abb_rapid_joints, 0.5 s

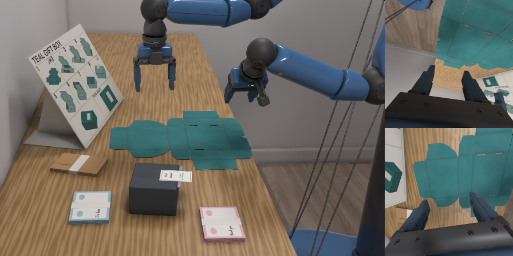R joints -12 48 48 0 -97 -78, 678 -87 973, -1 0 -100, -100 1 1, 88. L joints -10 5 106 40 -100 -69, 450 5 963, -1 -64 -77, 100 -1 0, 60. Torso joints 747. Base. Camera 916 1334 1492, -22 -88 -41, -97 23 4
T_ROB_R: MoveAbsJ [-12.2,48.3,48.1,0.0,-97.3,-77.5], vmax, fine, tool0;
T_ROB_R: g_MoveTo 88.0;
T_ROB_L: MoveAbsJ [-10.2,4.9,106.3,40.2,-100.2,-68.8], vmax, fine, tool0;
T_ROB_L: g_MoveTo 60.0;
Set_torso [747.1];
Set_base [0.0,0.0,0.0];

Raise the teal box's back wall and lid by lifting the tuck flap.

T_ROB_R: MoveAbsJ [-12.2,47.9,49.2,0.0,-97.8,-77.4], vmax, fine, tool0;
T_ROB_L: MoveAbsJ [-10.1,4.8,106.6,40.2,-100.2,-68.8], vmax, fine, tool0;
Set_base [61.0,-0.7,-5.6];
